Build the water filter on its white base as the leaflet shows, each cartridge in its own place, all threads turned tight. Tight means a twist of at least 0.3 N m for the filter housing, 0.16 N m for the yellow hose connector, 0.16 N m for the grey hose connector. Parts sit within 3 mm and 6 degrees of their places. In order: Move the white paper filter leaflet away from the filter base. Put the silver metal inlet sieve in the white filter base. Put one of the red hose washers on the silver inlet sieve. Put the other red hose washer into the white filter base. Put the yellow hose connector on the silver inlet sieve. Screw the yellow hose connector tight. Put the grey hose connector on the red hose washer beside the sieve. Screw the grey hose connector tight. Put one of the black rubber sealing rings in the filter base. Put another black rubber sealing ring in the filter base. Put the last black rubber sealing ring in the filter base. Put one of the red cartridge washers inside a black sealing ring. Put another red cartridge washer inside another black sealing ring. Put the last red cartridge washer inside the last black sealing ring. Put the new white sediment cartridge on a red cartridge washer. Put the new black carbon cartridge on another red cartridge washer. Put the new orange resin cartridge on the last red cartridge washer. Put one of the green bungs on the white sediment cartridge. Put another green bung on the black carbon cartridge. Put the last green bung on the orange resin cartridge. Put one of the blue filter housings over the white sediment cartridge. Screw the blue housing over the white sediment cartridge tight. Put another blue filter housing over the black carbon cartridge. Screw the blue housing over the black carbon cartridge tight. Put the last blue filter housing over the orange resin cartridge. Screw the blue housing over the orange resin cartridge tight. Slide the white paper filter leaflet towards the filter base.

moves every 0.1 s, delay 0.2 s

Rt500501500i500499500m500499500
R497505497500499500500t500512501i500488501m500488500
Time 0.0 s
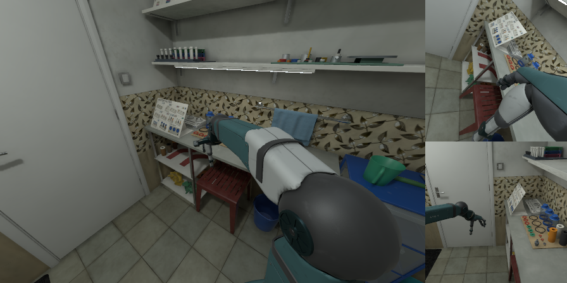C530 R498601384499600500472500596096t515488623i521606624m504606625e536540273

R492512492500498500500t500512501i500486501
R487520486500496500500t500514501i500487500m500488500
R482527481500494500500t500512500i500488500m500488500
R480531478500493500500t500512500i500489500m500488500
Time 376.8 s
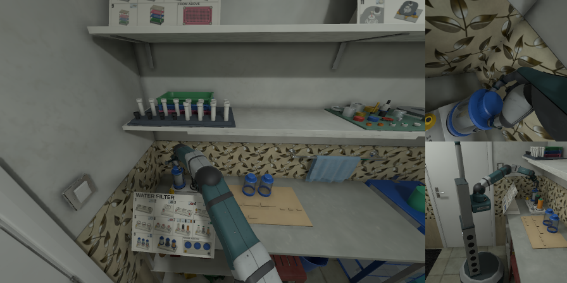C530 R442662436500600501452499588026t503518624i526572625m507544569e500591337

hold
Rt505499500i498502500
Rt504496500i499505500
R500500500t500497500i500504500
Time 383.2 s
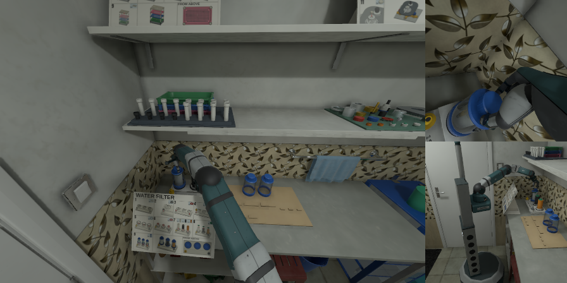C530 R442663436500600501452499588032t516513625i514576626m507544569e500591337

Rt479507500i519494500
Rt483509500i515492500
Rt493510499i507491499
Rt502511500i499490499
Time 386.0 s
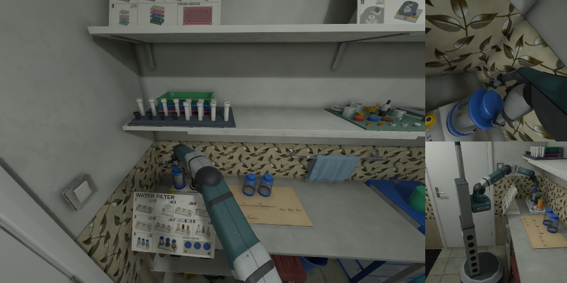C530 R442663436500600501452499588019t495523625i534568625m507544569e500591337

Rt513505499i491494498
Rt514506499i490494498
Rt515507499i490494498
Rt515509499i491493498
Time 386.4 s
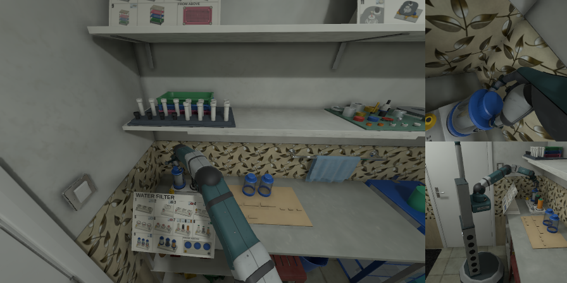C530 R442663436500600501452499588024t500519624i528571626m507544569e500591337

Rt513510499i493491499
Ri496491499
Rt505499500i498502500
Rt503496500i499505500
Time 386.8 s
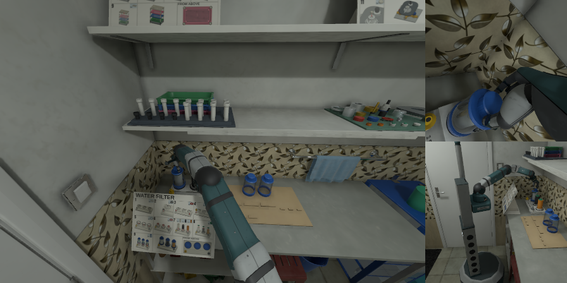C530 R442663436500600501452499588029t513515625i516575626m507544569e500591337

Rt500496500i501504500
Rt492499500i508502500
Rt483503500i517497500
Rt480507500i520493500
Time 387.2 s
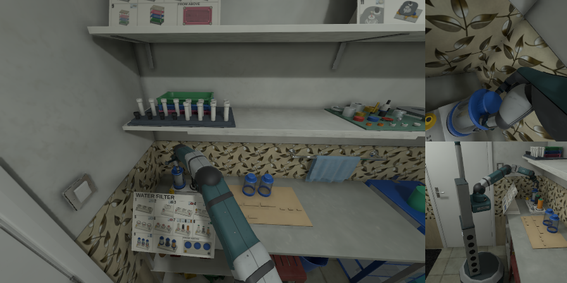C530 R442663436500600501452499588035t517512625i514579626m507544569e500591337

Rt485509499i514492499
Rt495510499i505491499
Rt503511500i497490499
Rt506511500i494490499
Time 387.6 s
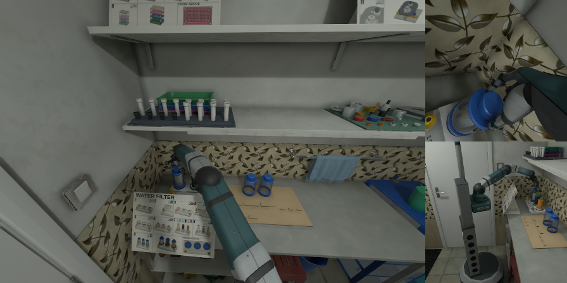C530 R442663436500600501452499588027t495517625i535573626m507544569e500591337

R500500500t508507501
Rt508506500i494493498
Rt510505500i493494498
Rt512505500i491495498
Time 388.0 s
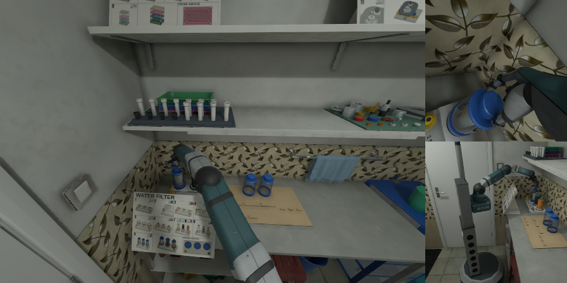C530 R442663436500600501452499588019t495522624i534568626m507544569e500591337

Rt514506500i490495499
Rt515507499i490494498
Rt515508499i490493498
Rt513509499i491491499
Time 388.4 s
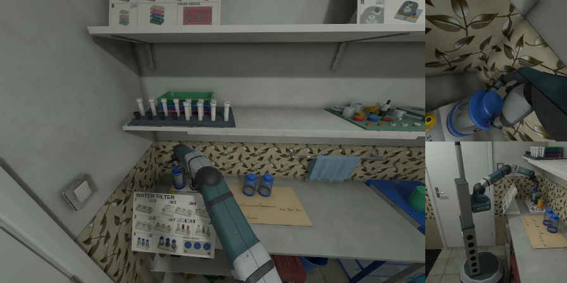C530 R442663436500600501452499588025t502518624i527572626m507544569e500591337

Rt511510499i495491499
Rt506500500i497501500
Rt504497500i499504500
Rt502496500i499504500
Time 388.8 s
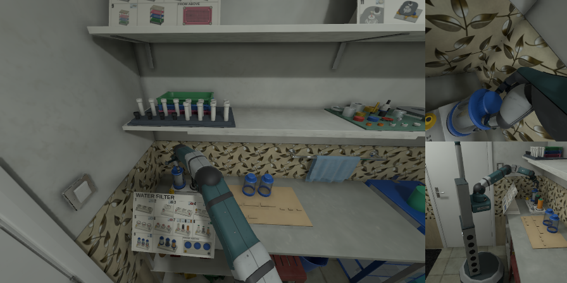C530 R442663436500600501452499588029t514515625i514575626m507544569e500591337

R500500500t495498500i505503500
Rt486501500i514499500
Rt480505500i520495500
Rt482508499i518492499
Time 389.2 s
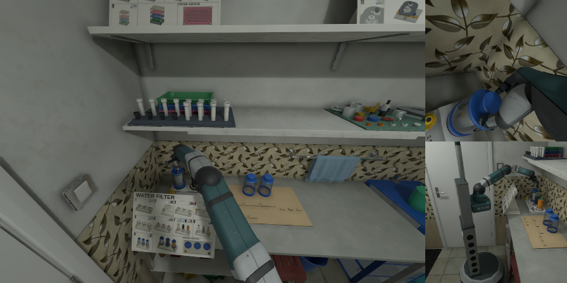C530 R442663436500600501452499588035t516512625i514579626m507544569e500591337

Rt491509499i509491499
Rt500511500i499490499
Rt506512500i494489499
Rt508508501i494492499
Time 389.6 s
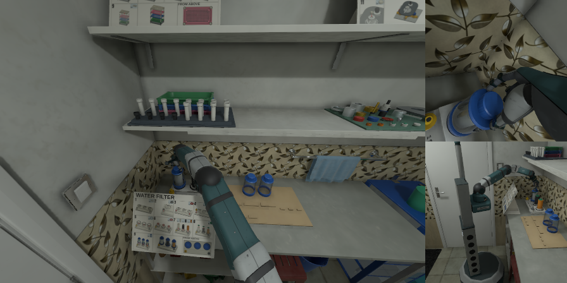C530 R442663436500600501452499588024t494519624i536571625m507544569e500591337

Ri494493499
Rt509506500i493493498
Rt511506500i492494498
Rt513505499i491495498
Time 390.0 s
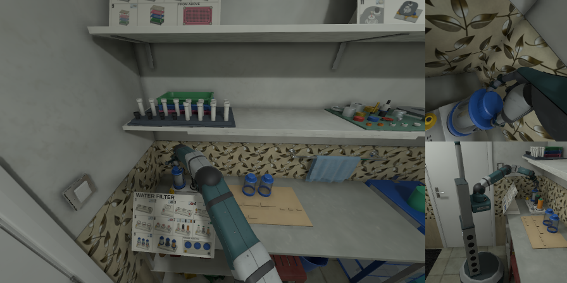C530 R442663436500600501452499588020t496522625i534569626m507544569e500591337

Rt514506499i490494498
Rt515507499i490493498
Rt514509499i491492499
Rt512510499i493491499
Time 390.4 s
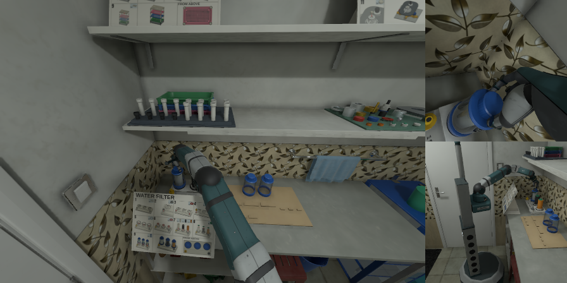C530 R442663436500600501452499588026t503517624i525573625m507544569e500591337

Rt507501500i495500500
Rt504498500i498502500
Rt503496500i499504500
Rt499497500i502503500
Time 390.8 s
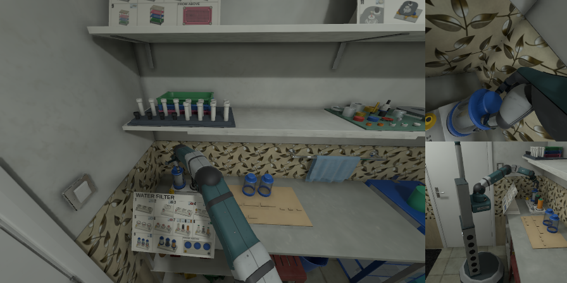C530 R442663436500600501452499588030t515515625i514575626m507544569e500591337

Rt490500500i510501500
R501501500t481504500i518497500
Rt480508500i520493500
Rt487509499i513492499
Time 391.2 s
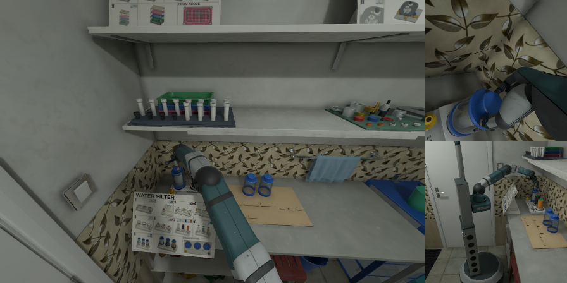C530 R442663436500600501452499588035t513511625i517579626m507544569e500591337

Rt497510500i503491499
Rt504511500i496490499
Rt507511500i494490499
Rt508507501i494492499
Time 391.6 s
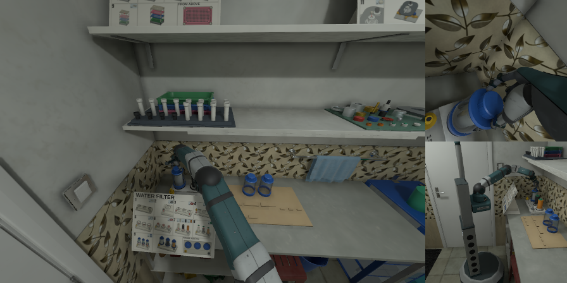C530 R442663436500600501452499588023t494519624i536571625m507544569e500591337

Rt509506500i494493498
Rt510505500i492494498
Rt512505499i491494498
Rt514505499i490494498
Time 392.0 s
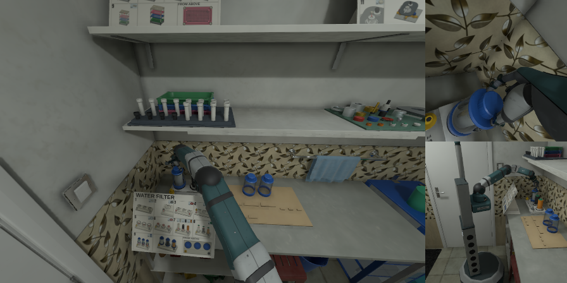C530 R442663436500600501452499588020t496522625i533569626m507544569e500591337

Rt515507499i490493498
Rt514508499i490492498
Rt513509499i492491499
Rt510510499
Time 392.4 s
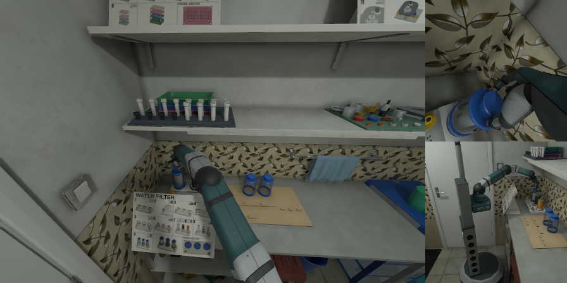C530 R442663436500600501452499588027t506517624i523574625m507544569e500591337

Rt505499500i497501500
Rt503496500i499504500
Rt501496500i500504500
Rt494498500i507502500
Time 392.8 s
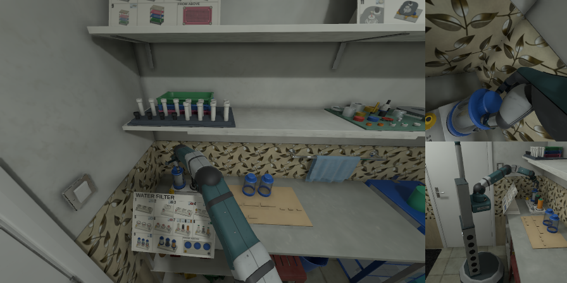C530 R442663436500600501452499588030t515515625i514575626m507544569e500591337

Rt484502500i515498500
Rt479506500i519494500
Rt483509500i515492500
R500500500t493510499i507492499
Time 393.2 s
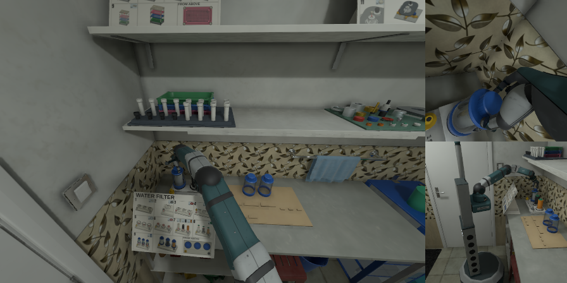C530 R442663436500600501452499588035t509512625i521578626m507544569e500591337

Rt502511500i499490499
Rt507511500i495489498
Rt508507501i494491499
Rt508506500i494493498
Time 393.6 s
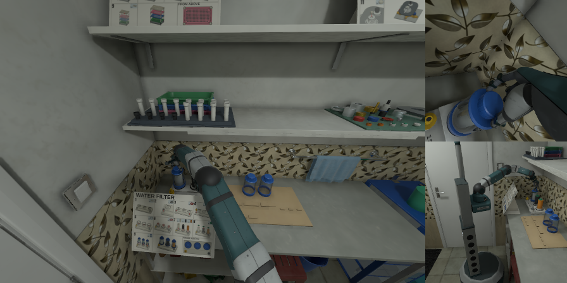C530 R442663436500600501452499588019t495522624i535569625m507544569e500591337

Rt510506500i493493498
Rt512505500i492494498
Rt513505500i490494499
Rt515506499i490494498
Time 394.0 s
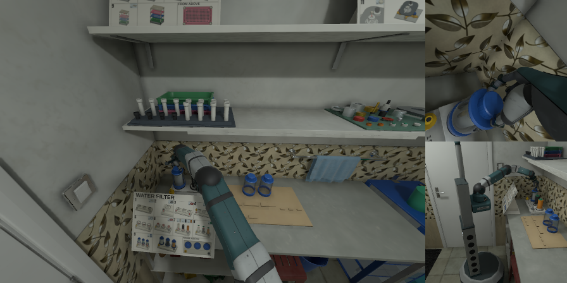C530 R442663436500600501452499588021t497521624i531570625m507544569e500591337

Rt515507499i490493498
Rt514509499i491492498
Rt512510499
Rt506500500i496500500
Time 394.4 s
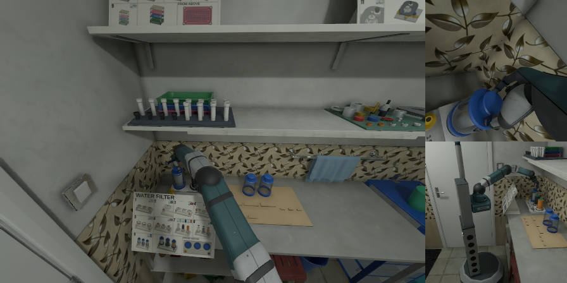C530 R442664436500600501452499588029t509516624i519574625m507544569e500591337

Rt504497499i498503500
Rt503496499i499504500
Rt497497500i503503500
Rt488500500i512500500
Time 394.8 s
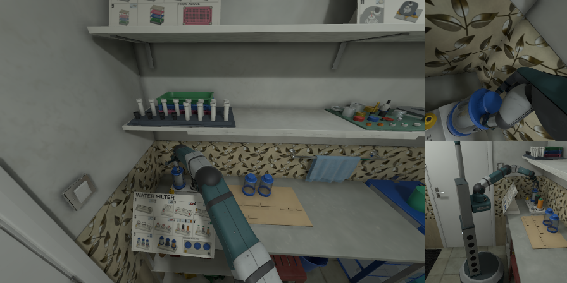C530 R442663436500600501452499588032t517513624i513577625m507544569e500591337

Rt480505500i519496500
Rt480508500i519493500
Rt489509500i511492500
Rt499510500i501490499
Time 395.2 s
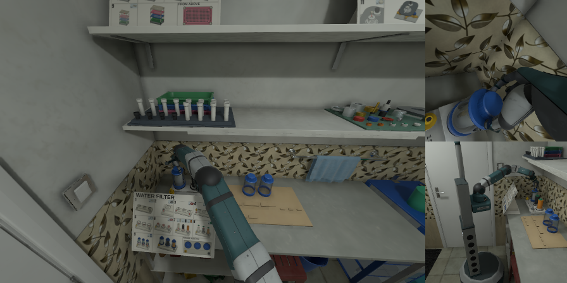C530 R442663436500600501452499588033t505513624i526578626m507544569e500591337

Rt506512500i495489498
Rt506511500i494490498
R500500500t508507501i494492499
Rt509506501i493493499
Rt511505500i492494498
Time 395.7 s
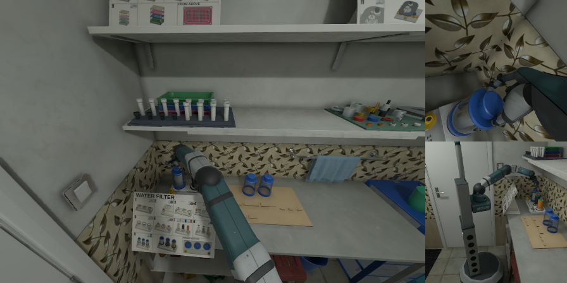C530 R442663436500600501452499588019t495523624i535568625m507544569e500591337

Rt513505499i491494498
Rt514506499i490494498
Rt515507499i490493498
Rt514508499i490492498
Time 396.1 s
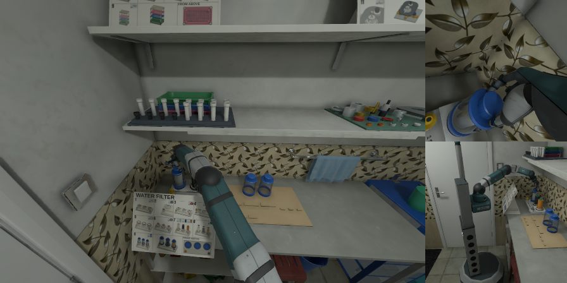C530 R442663436500600501452499588024t500519624i529571625m507544569e500591337

Rt513510499i493491499
Ri496491499
Rt505499500i498502500
Rt503496500i499505500
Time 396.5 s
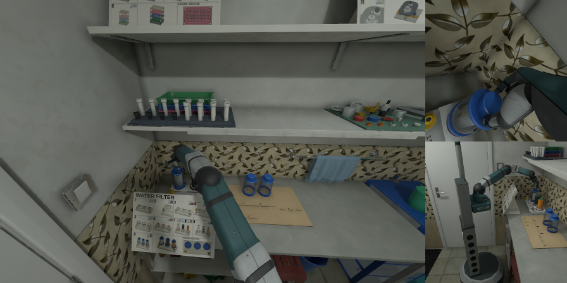C530 R442664436500600501452499588029t513515625i516575625m507544569e500591337

Rt500496500i501504500
Rt491498500i508502500
Rt482503500i516497500
Rt479507500i520493500
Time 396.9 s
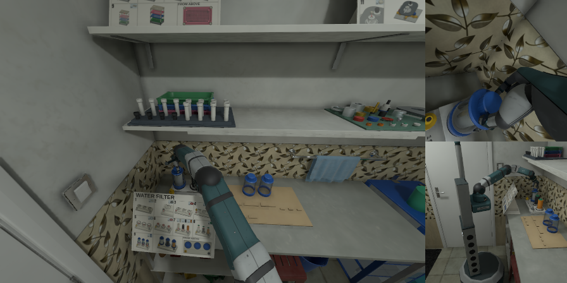C530 R442663436500600501452499588034t517512625i514579626m507544569e500591337

Rt485509500i514492500
Rt495510500i505491500
Rt503511500i497490499
Rt507511500i494489498
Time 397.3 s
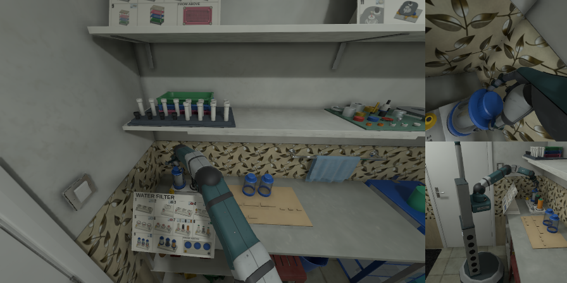C530 R442663436500600501452499588027t495517625i535573626m507544569e500591337

Rt508508500i494492498
R500500500t509506500i494493498
Rt511505500i493494498
Rt512505500i492495498
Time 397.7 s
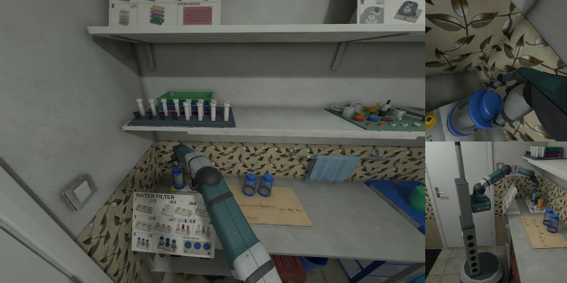C530 R442664436500600501452499588019t495522624i534568626m507544569e500591337

Rt513505499i490495498
Rt514506499i489494498
Rt514508499i490493498
Rt513509499i492492499
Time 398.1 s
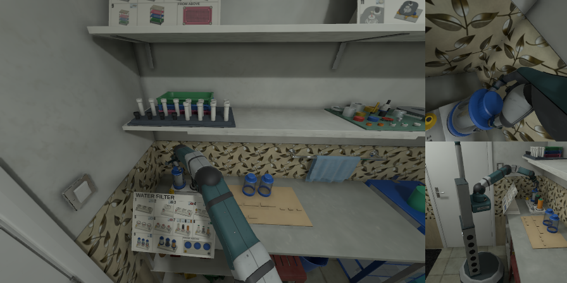C530 R442664436500600501452499588025t502518624i527572625m507544569e500591337

Rt511510499
Rt506500500i497501500
Rt504496500i499504500
Rt502496500i499504500
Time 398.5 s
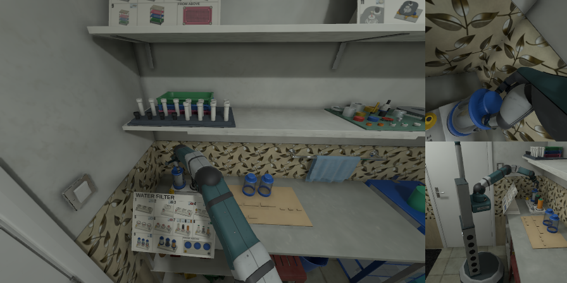C530 R442664436500600501452499588029t514516625i515575625m507544569e500591337

Rt495497500i505503500
Rt485501500i513499500
Rt479505500i519495500
Rt482508500i518492500
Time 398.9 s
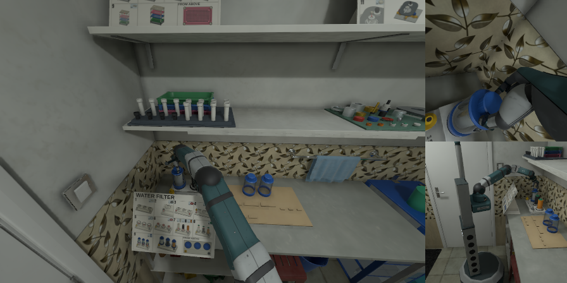C530 R442663436500600501452499588035t516512625i515579626m507544569e500591337

Rt492509500i509492500
Rt501511500i500490499
Rt506512500i494489498
Rt508509500
